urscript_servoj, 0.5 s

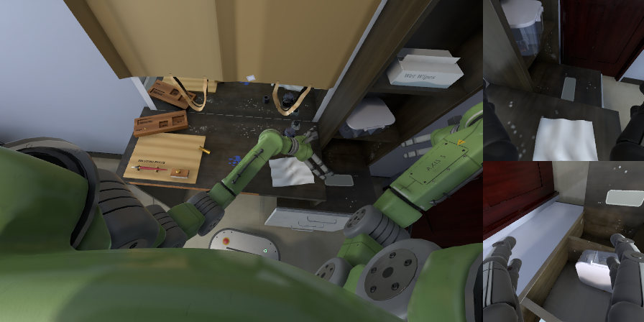R joints 32 -7 68 72 129 125 -1, 512 -503 295, 39 -39 -84, -11 88 -46, 126, tips 18 -74 147, 18 74 147, -18 74 147, -18 -74 147. L joints -30 0 25 77 62 -65 57, 515 -215 143, 30 -83 -46, -94 -34 0, 126, tips 18 100 127, 18 -103 129, -18 -102 129, -18 102 129. Torso joints 712. Base. Camera 95 16 779, 44 10 -89, 22 -98 0
servoj([0.5627, -0.1178, 1.1919, 1.2491, 2.2569, 2.1792, -0.0194]) # right
rq_move(0) # right
set_thumb([0.018, -0.074, 0.147]) # right
set_index([0.018, 0.074, 0.147]) # right
set_middle([-0.018, 0.074, 0.147]) # right
set_ring([-0.018, -0.074, 0.147]) # right
servoj([-0.5197, 0.0069, 0.4302, 1.3390, 1.0776, -1.1335, 0.9947]) # left
rq_move(0) # left
set_thumb([0.018, 0.100, 0.127]) # left
set_index([0.018, -0.103, 0.129]) # left
set_middle([-0.018, -0.102, 0.129]) # left
set_ring([-0.018, 0.102, 0.129]) # left
set_torso([0.712])
set_base([0.000, 0.000, 0.0000])

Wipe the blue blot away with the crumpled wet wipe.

servoj([0.5664, -0.1168, 1.1907, 1.2484, 2.2603, 2.1783, -0.0207]) # right
servoj([-0.5227, 0.0071, 0.4306, 1.3387, 1.0737, -1.1320, 0.9971]) # left
set_thumb([0.018, 0.101, 0.127]) # left
set_index([0.018, -0.102, 0.128]) # left
set_middle([-0.018, -0.103, 0.128]) # left
set_ring([-0.018, 0.102, 0.128]) # left
set_base([0.026, 0.076, -0.0702])
